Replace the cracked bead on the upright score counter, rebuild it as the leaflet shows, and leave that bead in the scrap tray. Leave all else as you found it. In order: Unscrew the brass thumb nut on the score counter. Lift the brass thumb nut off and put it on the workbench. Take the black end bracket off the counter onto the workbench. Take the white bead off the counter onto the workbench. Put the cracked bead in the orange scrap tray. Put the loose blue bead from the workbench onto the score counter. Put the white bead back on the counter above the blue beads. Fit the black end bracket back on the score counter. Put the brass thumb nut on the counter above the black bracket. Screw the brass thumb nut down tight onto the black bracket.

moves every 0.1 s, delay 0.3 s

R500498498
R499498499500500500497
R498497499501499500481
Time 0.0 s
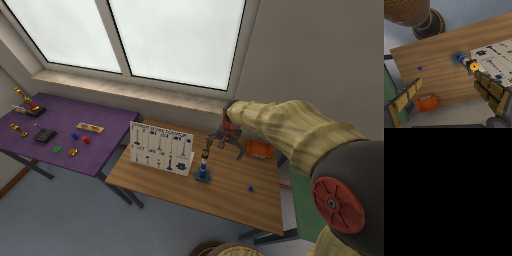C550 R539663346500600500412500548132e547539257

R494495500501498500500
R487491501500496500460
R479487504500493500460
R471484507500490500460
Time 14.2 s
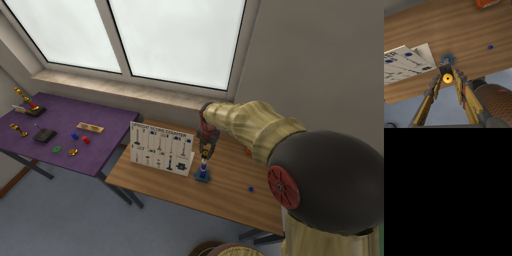C550 R519670351500600500580500440035e539544265

R501498499500557500500
R500498499500557500500
R500498499501556500500
R500498498501556500500
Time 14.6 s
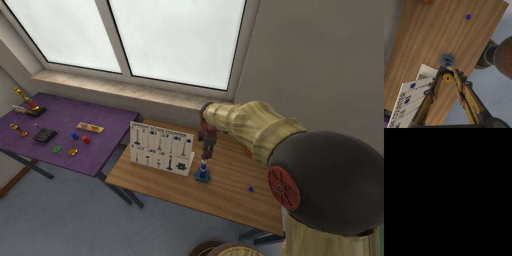C550 R519670351500600500510500400035e539544265

R501498498500557501500
R501498498500557501500
R501498499500556500500
R500498499500556500500
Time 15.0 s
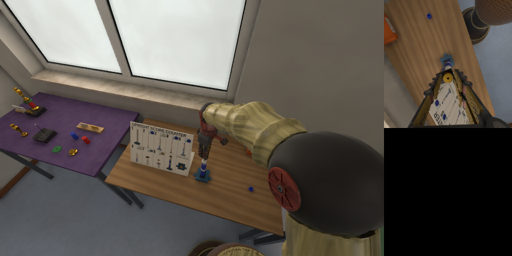C550 R519670351500600500434500425035e539544264

R500498499500557500500
R500498498500557500500
R500498498501556500500
R501498498501556500500
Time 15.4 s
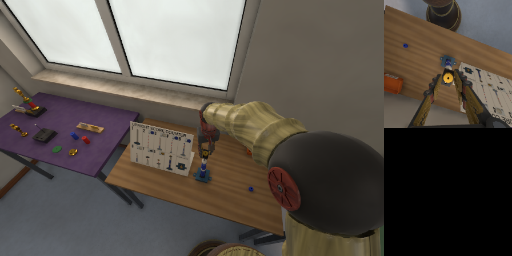C550 R519670351500600500400500498035e539544264

R501498498500557500500
R501498499500557501500
R500499499501556501500
R500499498501556500500
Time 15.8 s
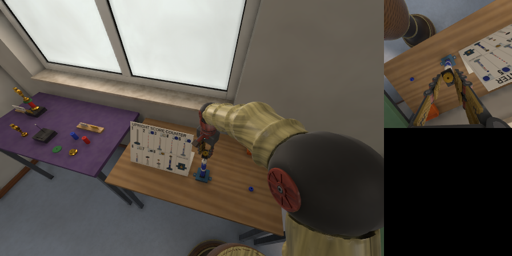C550 R519670351501600500431500572035e539544264

R500498498500557500500
R500498498500557500500
R501498499500556500484
R501498498500556500500
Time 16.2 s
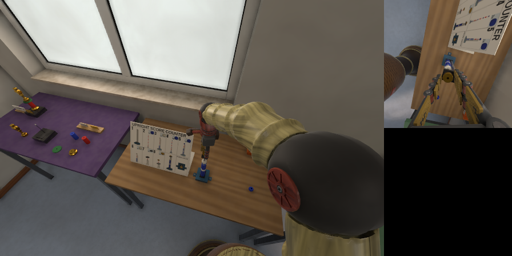C550 R519670351501600500506500600035e539544264

R501498498501553500500
R500499498501534500500
hold
R500498499500502500500
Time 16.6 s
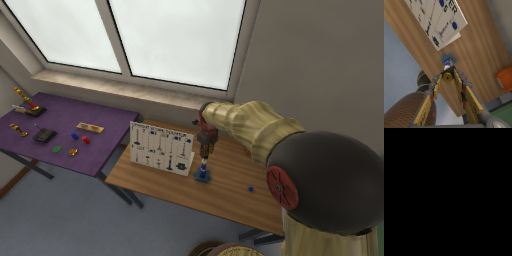C550 R519670351501600499577500564035e539544265

hold
hold
hold
R501498499500477500490
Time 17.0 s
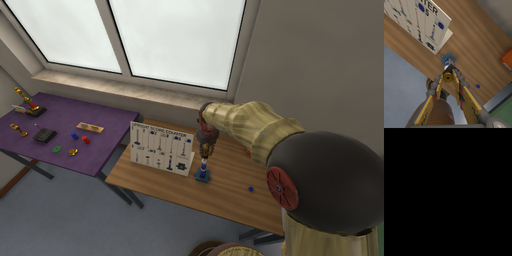C550 R519670351500600499589500546026e539544265

R501498499500454500500
R501498499500443500500
R501498499500442500500
R501498499500442500500
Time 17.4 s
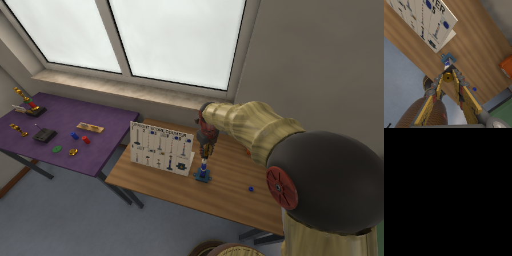C550 R519670351501600499577500564026e539545265

R500498499500442500500
R500498499500443500500
R500498499500443500500
R500498499500443500500
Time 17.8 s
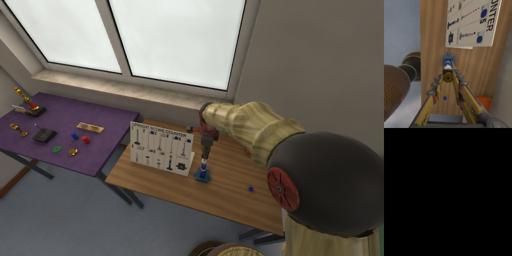C550 R519670351501600500504500600026e539544265

R500498499500443500500
R500498499500444500500
R500498499500444499500
R500498498500443499500
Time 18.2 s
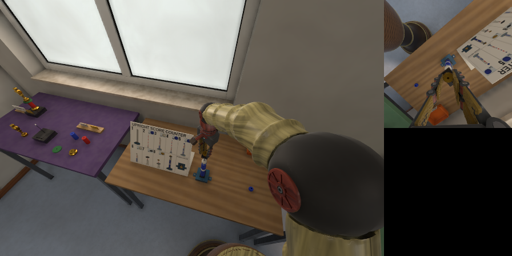C550 R519670351500600501429500571026e539544264

R500498498500443499500
R500498498500443499500
R501498498500443499500
R501498498500443499500
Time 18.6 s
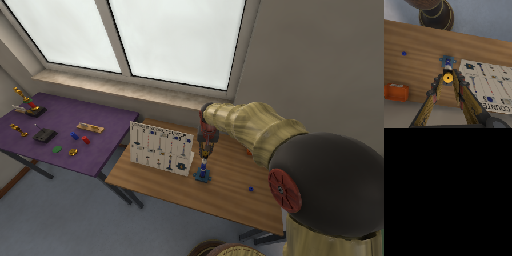C550 R519670351500600501400500496026e539544264

R501498498500443499500
R501498498500443499500
R501498498500444499500
R501498498500444499500
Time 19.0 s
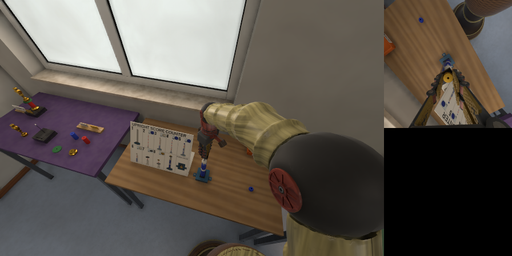C550 R519670351499600500436499423026e540544264

R501498498500443499500
R501498498500443500500
R501498498500443500500
R502498498500443500500
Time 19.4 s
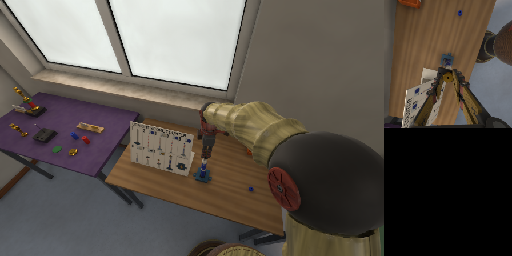C550 R519670351499600499512500401026e540544264

R502498499501444499500
R501498499501449499500
R501498499500455500510
R501498499500469500509
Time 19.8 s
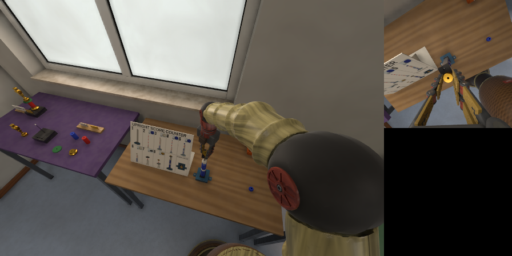C550 R519670351499600499582500442026e540544265

R501498499501482500500
R501498499501492500500
Re497497509
hold
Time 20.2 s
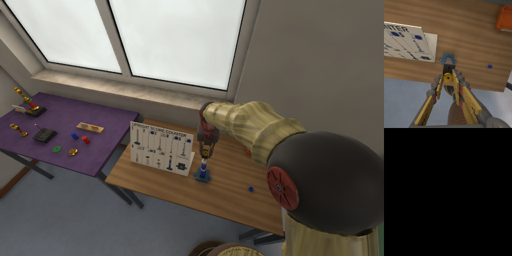C550 R519670351500600499600500494026e539545265

hold
hold
hold
hold
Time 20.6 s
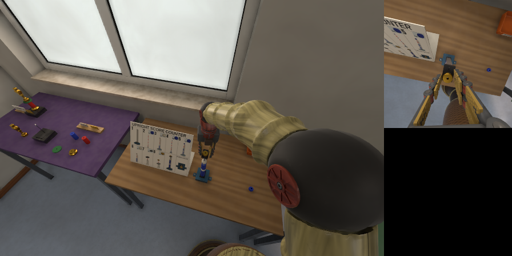C550 R519670351500600499600500499035e539544265

hold
R501499499500523500500
R501498499500546500500
R501498498500556500500
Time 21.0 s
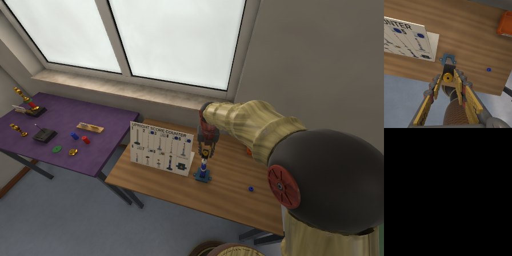C550 R519669351500600500600500498035e539544265

R500498498500557500500
R500498498500557500500
R500498499500556500500
R501498499501556500500
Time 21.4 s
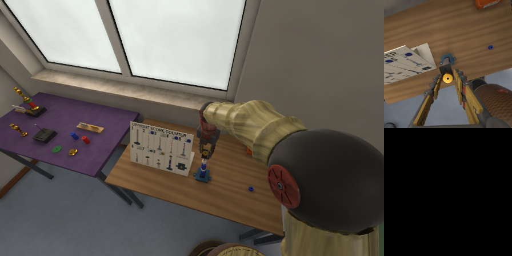C550 R519670351500600499580500440035e539544265

R501499499501557500500
R500498498500557500500
R500498498500556500500
R500498499500556500500
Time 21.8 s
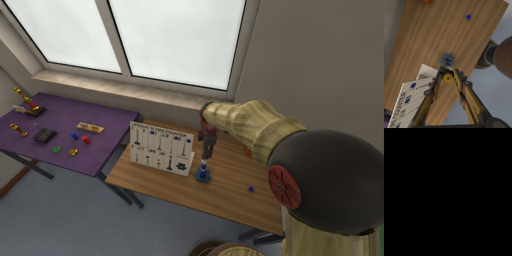C550 R519669351500600500510500400035e539544265

R501499498500557501500
R501499498500557501500
R501498498500557500500
R500498499500556500500
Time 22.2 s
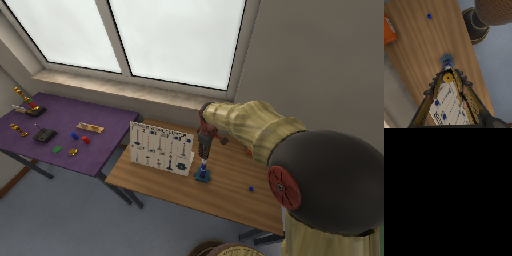C550 R519669351500600500434500425035e539544265

R500498499501556500500
R500498498500557500500
R501498498500557500500
R501498499500556500500
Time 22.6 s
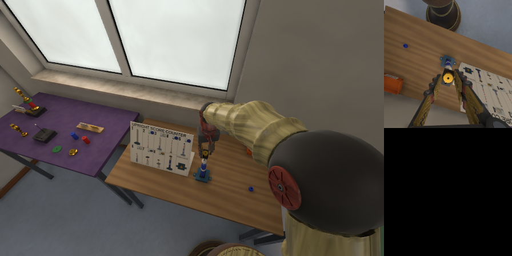C550 R519670351500600500400500498035e539544265

R500498499501556500500
R500498498501557500500
R500498498500557501500
R501498498500556501500
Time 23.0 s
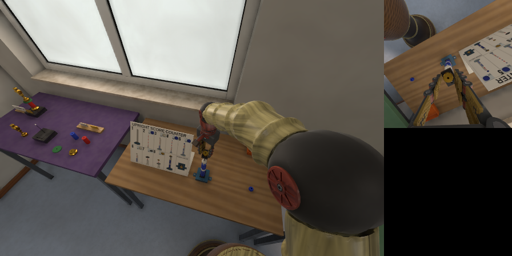C550 R519669351500600500431500572035e539544265

R501499499500556500500
R500499499500557500500
R500498498501557500484
R500498498501556500500
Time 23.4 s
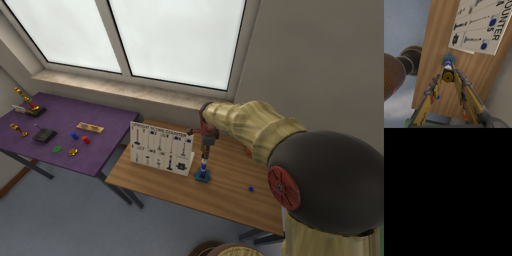C550 R519669351500600500506500600035e539544265

R501498498500552500500
R501498499500534500500
hold
hold
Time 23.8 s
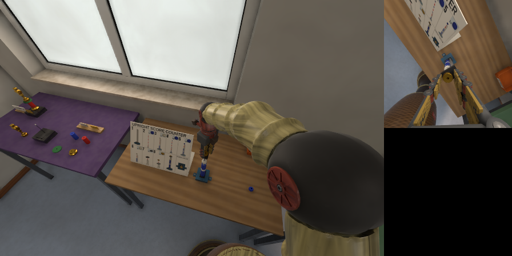C550 R519670351500600500577500564033e539544265

hold
hold
R501498499501500500490
Re498498507
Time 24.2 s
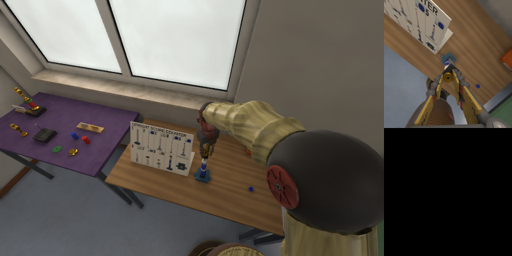C550 R519670351500600499589500546026e539544265

hold
hold
hold
R501498500500476500500
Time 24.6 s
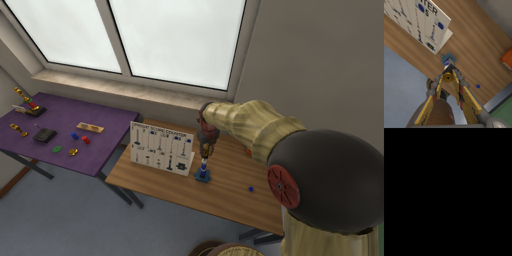C550 R519670351500600499589500546026e539544265

R501498500500453500500
R501498499500443500500
R501498499501442500500
R500498499500442500500
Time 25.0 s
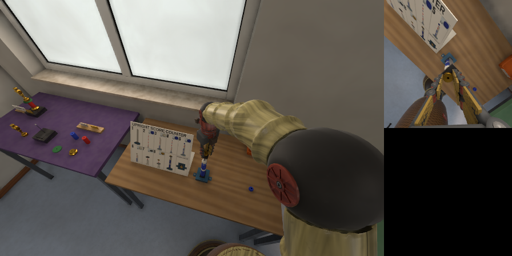C550 R519670351500600499577500564026e539544265

R500498499500443500500
R500498499500443500500
R500498499500443500500
R500498499500443500500
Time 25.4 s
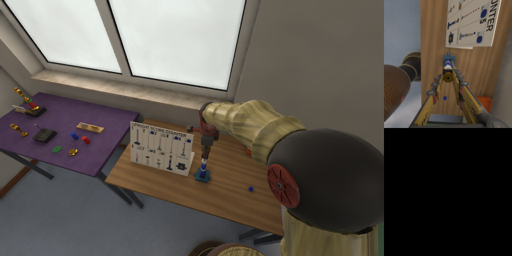C550 R519670351501600500505500600026e539544265

R500498499500443500500
R500498498500443500500
R500498498500443500500
R500498498500443500500
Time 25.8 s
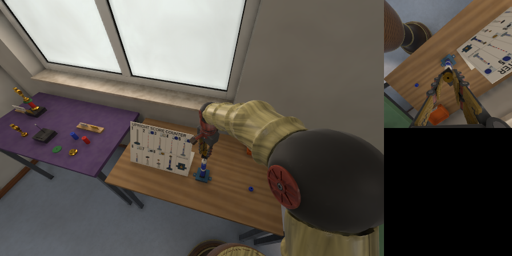C550 R519670351500600500429500571026e539544265

R500498498500443499500
R501498498500443499500
R501498498500444500500
R501498498500444499500
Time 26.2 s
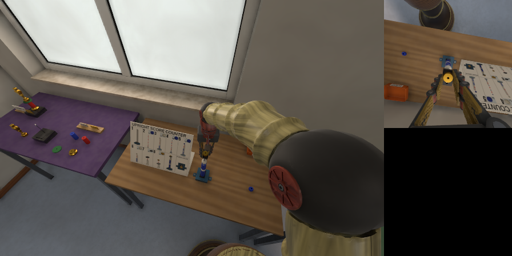C550 R519669351500600500400500496026e539543264

R501498498500443499500
R501498498500443499500
R501498498500443499500
R501498498500443500500
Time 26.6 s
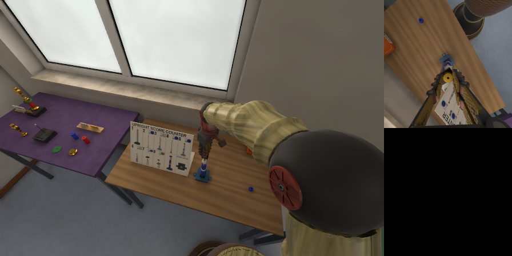C550 R519669351499600500435500424026e539543264

R501498498500443500500
R502498498500443499500
R502498498500443499500
R502498499500443499500
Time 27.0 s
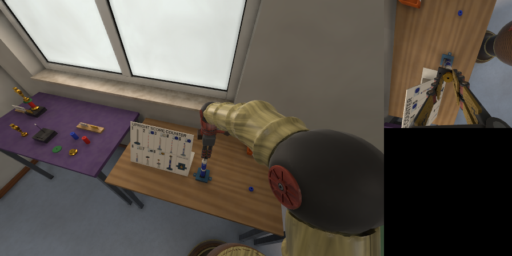C550 R519669351499600500512500401026e540544264

R502498499500444500500
R502498499501449500500
R501498499501456499510
R501498499501469499509
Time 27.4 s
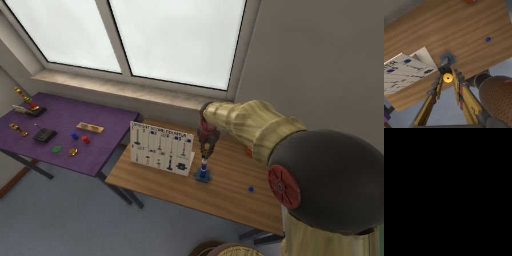C550 R519669351499600499582500442026e540544265

R501498499500482500500
R501498499500492500500
hold
hold
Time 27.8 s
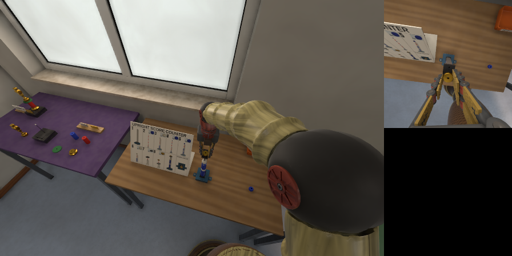C550 R519669351500600499600500494026e539544265

hold
hold
hold
R501498499500523500500
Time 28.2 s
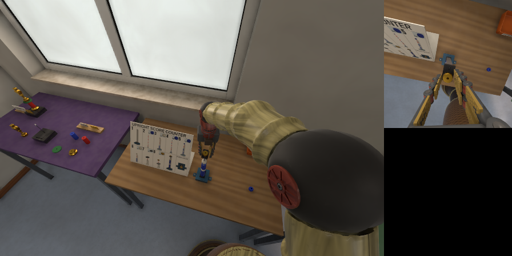C550 R519669351500600499600500498035e539544265

R501498499500546500500
R501498499501556500500
R500498498501556500500
R500498498500557500500
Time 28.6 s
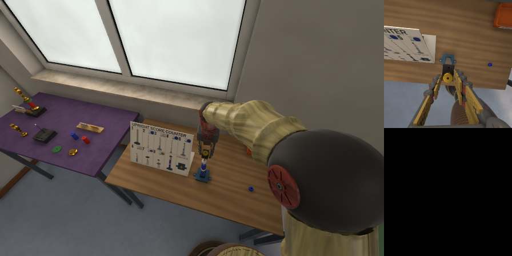C550 R519669351500600499597500477035e539544265

R500499499500557500500
R501499499500556500500
R501498498500556500500
R501498498501557500500
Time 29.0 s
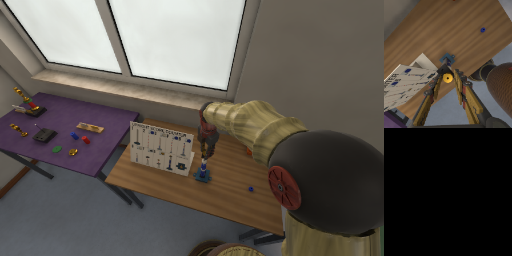C550 R519669351500600499549500413035e539544265

R500498498501557500500
R500498499500556501500
R500498499500556501500
R501499499500557500500
